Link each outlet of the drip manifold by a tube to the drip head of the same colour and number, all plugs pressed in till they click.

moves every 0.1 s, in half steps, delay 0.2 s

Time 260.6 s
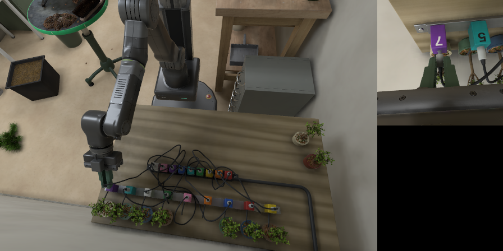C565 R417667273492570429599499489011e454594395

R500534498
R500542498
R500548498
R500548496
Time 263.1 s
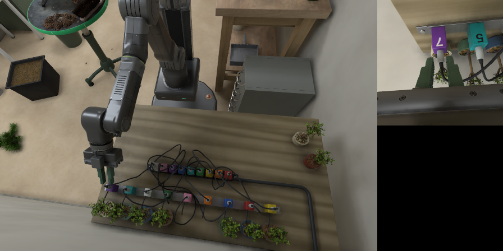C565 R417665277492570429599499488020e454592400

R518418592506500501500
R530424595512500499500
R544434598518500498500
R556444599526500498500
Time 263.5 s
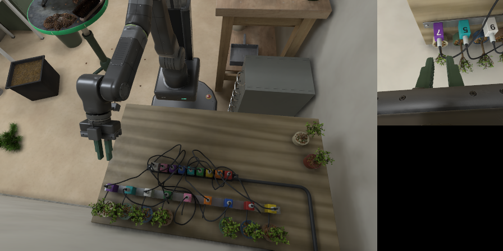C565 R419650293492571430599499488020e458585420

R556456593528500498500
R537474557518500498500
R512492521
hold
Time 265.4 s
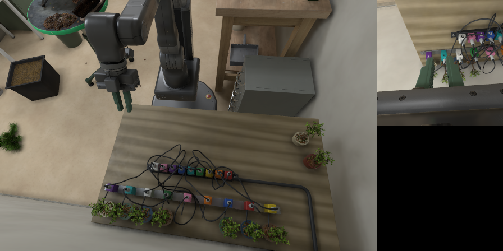C565 R439630329494589455599500488020e463583445

R500500502500500500540
R498500500500500500540
R500500500500500500540
R500500500500500500522
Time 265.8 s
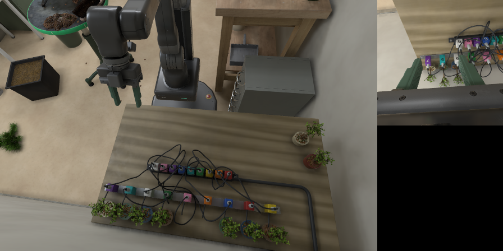C565 R441629332495591458599500488060e463583446

hold
hold
hold
hold
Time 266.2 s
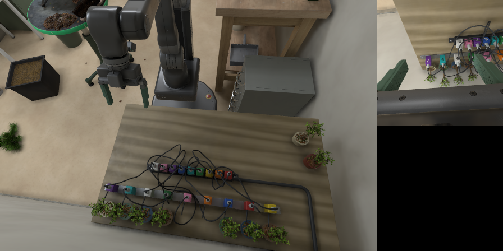C565 R441629332495591458599500488109e463583446

hold
hold
hold
hold
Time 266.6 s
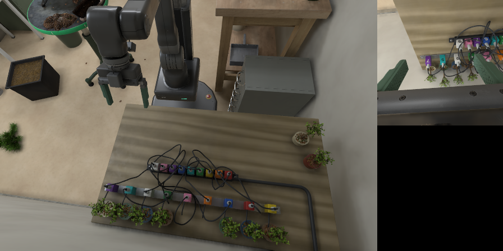C565 R441629332495591458599500488109e463583446

hold
hold
hold
hold
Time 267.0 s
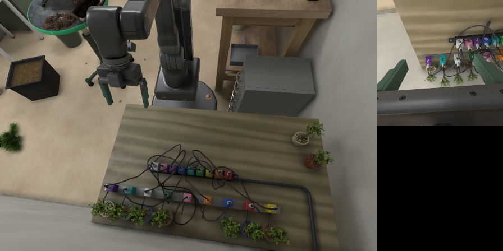C565 R441629332495591458599500488109e463583446

done
